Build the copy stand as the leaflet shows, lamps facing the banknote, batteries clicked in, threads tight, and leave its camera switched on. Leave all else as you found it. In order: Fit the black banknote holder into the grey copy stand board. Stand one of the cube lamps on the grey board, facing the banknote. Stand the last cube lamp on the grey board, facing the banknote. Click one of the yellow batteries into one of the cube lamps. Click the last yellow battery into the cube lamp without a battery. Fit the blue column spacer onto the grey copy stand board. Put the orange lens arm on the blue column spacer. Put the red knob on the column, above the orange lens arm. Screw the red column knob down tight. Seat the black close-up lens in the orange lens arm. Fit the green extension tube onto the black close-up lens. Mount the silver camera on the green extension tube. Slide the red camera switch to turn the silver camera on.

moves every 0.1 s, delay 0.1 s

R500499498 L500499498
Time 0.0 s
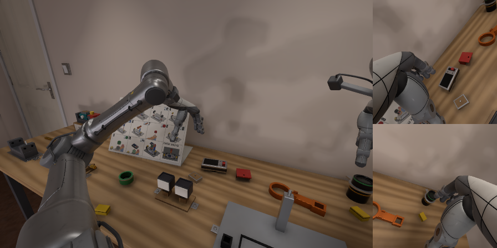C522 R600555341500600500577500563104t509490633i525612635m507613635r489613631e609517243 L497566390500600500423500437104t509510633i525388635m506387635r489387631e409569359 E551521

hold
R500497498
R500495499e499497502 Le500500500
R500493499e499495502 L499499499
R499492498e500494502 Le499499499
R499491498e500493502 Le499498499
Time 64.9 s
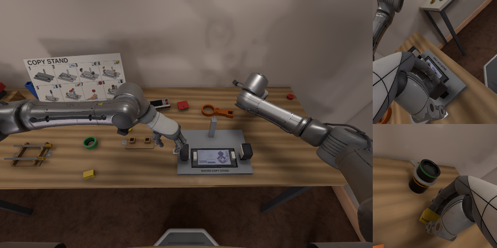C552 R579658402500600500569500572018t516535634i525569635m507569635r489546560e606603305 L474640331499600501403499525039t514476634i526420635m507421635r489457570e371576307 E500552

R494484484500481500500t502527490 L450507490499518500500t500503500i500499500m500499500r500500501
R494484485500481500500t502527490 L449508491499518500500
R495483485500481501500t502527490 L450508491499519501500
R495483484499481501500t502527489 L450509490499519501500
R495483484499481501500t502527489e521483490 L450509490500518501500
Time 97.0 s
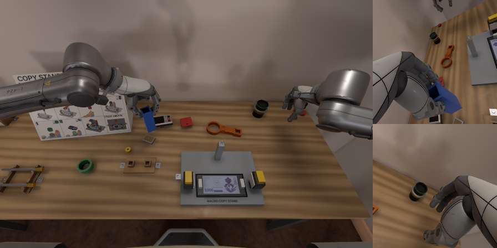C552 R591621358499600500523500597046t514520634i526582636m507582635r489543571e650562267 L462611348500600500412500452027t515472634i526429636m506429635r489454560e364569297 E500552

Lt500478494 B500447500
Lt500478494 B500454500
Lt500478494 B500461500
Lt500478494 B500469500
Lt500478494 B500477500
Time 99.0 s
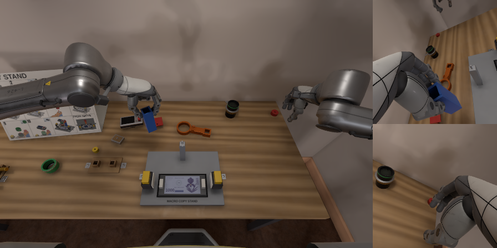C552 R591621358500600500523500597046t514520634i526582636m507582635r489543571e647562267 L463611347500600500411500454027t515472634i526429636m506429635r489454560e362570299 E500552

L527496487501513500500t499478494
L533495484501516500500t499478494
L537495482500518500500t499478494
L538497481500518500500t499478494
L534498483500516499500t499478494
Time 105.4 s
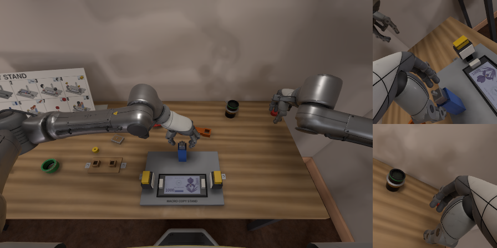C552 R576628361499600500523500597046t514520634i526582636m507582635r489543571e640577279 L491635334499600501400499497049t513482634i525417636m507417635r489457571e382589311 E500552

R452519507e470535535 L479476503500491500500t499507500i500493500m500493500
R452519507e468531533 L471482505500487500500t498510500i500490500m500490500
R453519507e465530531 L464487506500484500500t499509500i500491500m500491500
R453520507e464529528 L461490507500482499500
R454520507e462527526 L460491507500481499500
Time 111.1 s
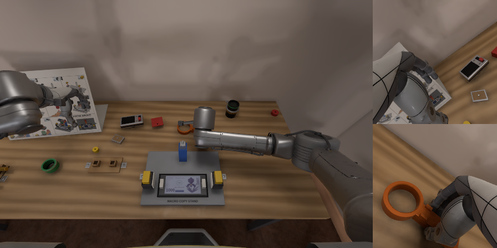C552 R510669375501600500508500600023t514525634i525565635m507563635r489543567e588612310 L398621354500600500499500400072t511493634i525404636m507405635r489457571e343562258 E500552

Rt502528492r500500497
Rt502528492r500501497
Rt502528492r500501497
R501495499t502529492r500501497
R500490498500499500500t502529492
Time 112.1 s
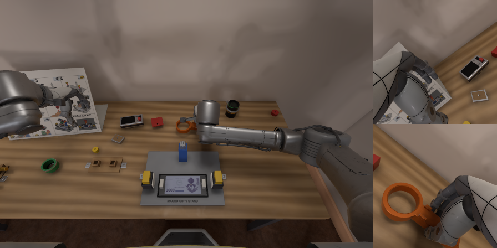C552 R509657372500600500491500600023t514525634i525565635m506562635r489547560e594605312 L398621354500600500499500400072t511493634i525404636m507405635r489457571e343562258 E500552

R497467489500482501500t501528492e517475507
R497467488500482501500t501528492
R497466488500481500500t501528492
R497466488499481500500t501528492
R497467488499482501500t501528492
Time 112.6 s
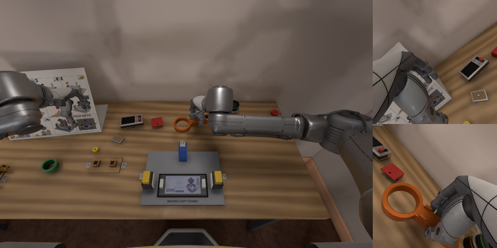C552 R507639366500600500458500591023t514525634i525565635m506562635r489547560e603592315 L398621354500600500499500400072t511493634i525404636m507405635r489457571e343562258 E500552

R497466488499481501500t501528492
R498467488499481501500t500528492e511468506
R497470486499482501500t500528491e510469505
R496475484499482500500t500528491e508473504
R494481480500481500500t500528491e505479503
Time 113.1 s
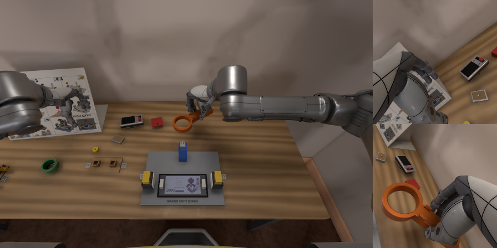C552 R505624359500600500430500571023t514525634i525565635m506562635r489547560e609577317 L398621354500600500499500400072t511493634i525404636m507405635r489457571e343562258 E500552

R493489476500481501500t500528492
R492497472499482501500t500528492
R491502469499481500500t500528492
R490504468499481500500t500528492
R490505468499482500500t500528492
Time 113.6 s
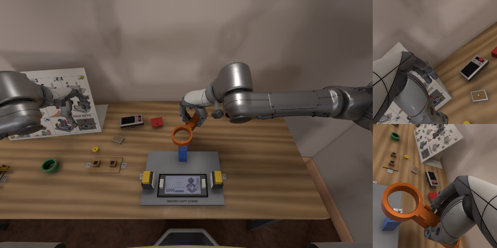C552 R499623345500600500410500543023t514525634i525565635m506562635r489547560e610573318 L398621354500600500499500400072t511493634i525404636m507405635r489457571e343562258 E500552

R490505467499482500500t499528492
R490505468499482501500t499528491
R491506469499482501500t499528491
R491506471499483500500t499528491
R493507476499486500500t499528492
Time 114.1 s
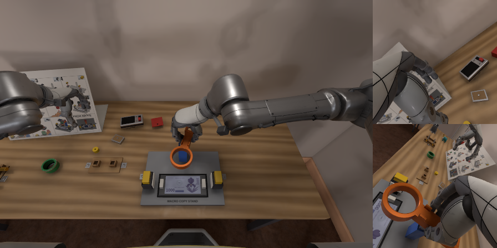C552 R494626328500600499401500510023t514525634i525565635m506562635r489547560e607573320 L398621354500600500499500400072t511493634i525404636m507405635r489457571e343562258 E500552

R495507482499490500500t499528492
R498506488500494500500t499528492
R500505494t499528492
Rt499528491
R501500499499500500500t498528491m500486493
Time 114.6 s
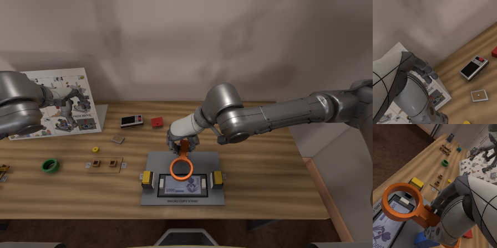C552 R492630323500600499400500500023t514524634i525565635m506562635r489547560e605575321 L398621354500600500499500400072t511493634i525404636m507405635r489457571e343562258 E500552

Rt498528491
Rt498528492
Rt498528492
R500499499499498500500t498528492
R498499499499495500500t498528492
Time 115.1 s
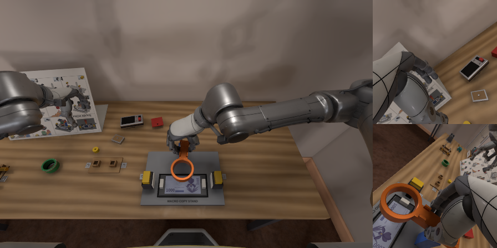C552 R492630323500600497400500499023t514524634i525564635m508562635r489547560e605574321 L398621354500600500499500400072t511493634i525404636m507405635r489457571e343562258 E500552

R497500499498494500500t498528492e493489507
R497501499497493500500t498528492
R498502499498495500500t498528492
R500502499499497500500t498529492
R501503499t498529492i498489496
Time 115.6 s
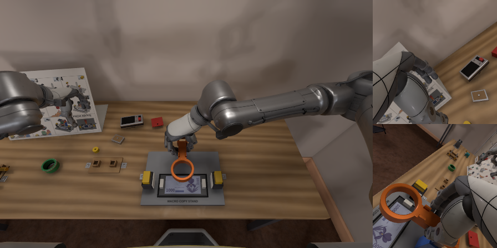C552 R491631323501600494401500489023t514524634i525564635m508562635r489547560e602570323 L398621354500600500499500400072t511493634i525404636m507405635r489457571e343562258 E500552

R501504499t498529492
R501505499t498529491
R501504499t498528491
R501504499t498528491
R501505499t498528491
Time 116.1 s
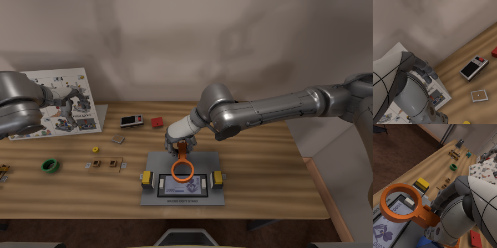C552 R491634323501600494401500489023t514524634i525564635m508562635r489547560e602572323 L398621354500600500499500400072t511493634i525404636m507405635r489457571e343562258 E500552

R501505498t498528492
R501504498t498528492
R501504498t498528492
R501505499t498528492
R500505499t498528492
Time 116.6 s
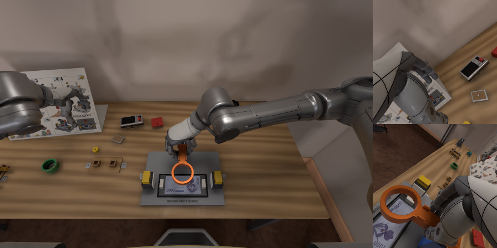C552 R491637323501600494401501489023t514524634i525564635m508562635r489547560e601575323 L398621354500600500499500400072t511493634i525404636m507405635r489457571e343562258 E500552

R500504499t498528492
R500504499t498529492
R501505499500500500500t498529492
R501505499t498529492
R501505499t498529491m498487494
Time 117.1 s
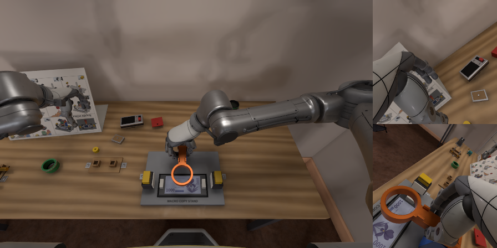C552 R490639323501600494401501489023t514524634i525564635m508562635r489547560e601576323 L398621354500600500499500400072t511493634i525404636m507405635r489457571e343562259 E500552

Rt498529491
Rt498529492
Rt498529492
Rt498529492
Rt498529492
R502503499t498529492
Rt498529492
R501504499t498529492i499489496
R502506499t498529492
R502508499t498529491i499490496
R502509499t498529491
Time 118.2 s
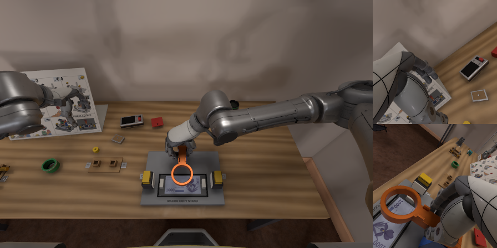C552 R490640323501600494401500490023t514524634i525564635m508562635r489547560e601577323 L398621354500600500499500400072t511493634i525404636m507405635r489457571e343562259 E500552

R502509499t503530491i498489496
Rt503530491
Rt503530491
Rt503530491
R502506499t503530491
R502502499t503530491
R502499499498500500500t503530491
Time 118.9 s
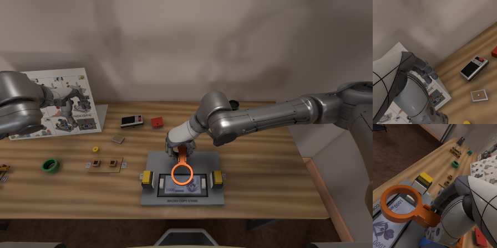C552 R490640323501600494401501489023t514524634i525564634m508562635r489547560e601577323 L398621354500600500499500400072t511493634i525404636m507405635r489457571e343562259 E500552

R501498499496500500500t503529492m498487494
R501497499495499500500t503529492
R501497500495499500500t503529492
R501497500495500500500t503529491
R501496500496500500500t503529491
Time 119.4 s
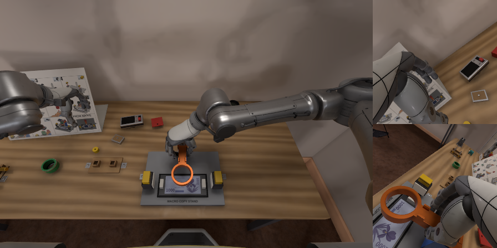C552 R491639323501599487401500489023t514524634i525564635m508562635r489547560e600574323 L398621354500600500499500400072t511493634i525404636m507405635r489457571e343562258 E500552

R501497500497500500500t503529491
R501498499498500500500t503529491m498486493
Rt503529491
Rt503529491
Rt503529491
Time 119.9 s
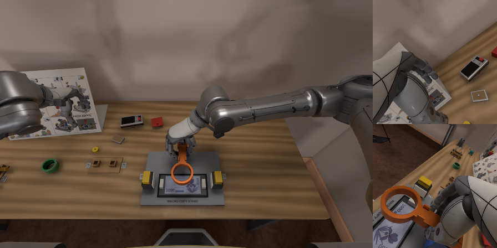C552 R491639323501598483401500489023t514524634i525564635m506562635r489547560e600574324 L398621354500600500499500400072t511493634i525404636m507405635r489457571e343562258 E500552

Rt502529491
Rt502529491
R501499499499500501500t502529492
R501499500497500501500t502529492
R501500500497500501500t502529491
R501502499t502529491
R501503499499500500500t502529491
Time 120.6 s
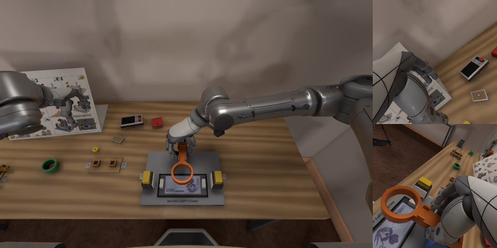C552 R491639323500598479401498489023t514524634i525564635m506562635r489547560e600574323 L398621354500600500499500400072t511493634i525404636m507405635r489457571e343562258 E500552

R501503499t502529491
R501503499t502529491
R501503499t502529491
Rt501529492
Rt501529492
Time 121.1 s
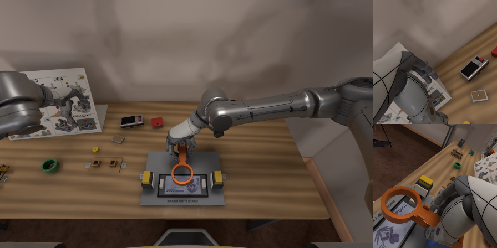C552 R491641323500598479401498489023t514524634i525564635m506562635r489547560e600575323 L398621354500600500499500400072t511493634i525404636m507405635r489457571e343562258 E500552

Rt501529491
Rt501529491
Rt501529491
R501500499t500515497i499494498m500493497
R501500499500499500500t500500501i500499500m500499500
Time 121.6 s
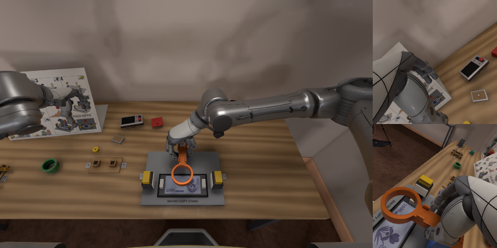C552 R491641323500598479401498489023t514524634i525564635m506562635r489547560e600575323 L398621354500600500499500400072t511493634i525404636m507405635r489457571e343562258 E500552

Rt500499500i500501500m500501500
hold
R501498499t500500499i500501499m500501499
R501493498i500501500m500501500
R503486500500501500500t499497499i500505500m500504500e503488502
R507479503501503500500t499495499i500510500m500511500r500498505
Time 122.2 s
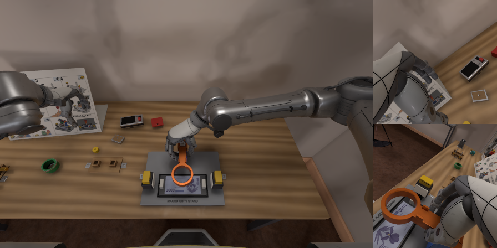C552 R491639323501598479401498489028t514522634i525567635m506565635r489547560e600573324 L398621354500600500499500400072t511493634i525404636m507405635r489457571e343562258 E500552

R514473507501506500500t499494500i500513500m500515500r500497507
R522468512501508500500t499494500i500513500m500516500r500497507
R530470516501511500500i500509500r500499506
R536475520502514500500t500499500
R540486523502515500500
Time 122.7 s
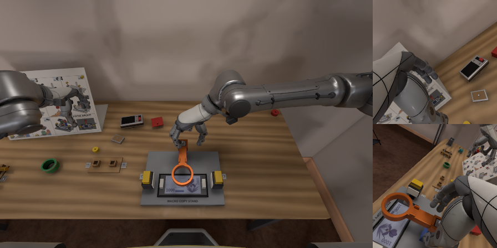C552 R501625330498598481400498504054t513514633i525584635m506584635r489543569e614561317 L398621354500600500499500400072t511493634i525404636m507405635r489457571e343562258 E500552

R542497525502516500500t500502501r500500501
R543506526502516499500t500502501
R544511526502515499500e523497476
R544515526502515499500t500501500e521497477
R544516527502516499500
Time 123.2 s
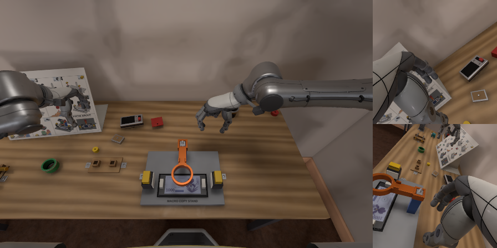C552 R524626344493599486405498532053t513516634i525585635m506585635r489544571e628559303 L398621354500600500499500400072t511493634i525404636m507405635r489457571e343562258 E500552

R545516527502516498500
R545515526502515498500
R544515526503515498500
R544515526503516498500
R543515526502516498500
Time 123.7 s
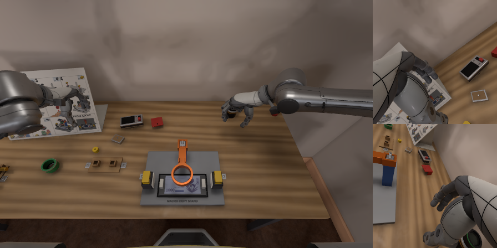C552 R547635360493599491419499558052t513516634i525585635m506585635r489544571e636560293 L398621354500600500499500400072t511493634i525404636m507405635r489457571e343562258 E500552

R544516527502516498500
R543515527502516498500
R543515526502516498500
R543515527502516498500e500508498
R543516527502515498500
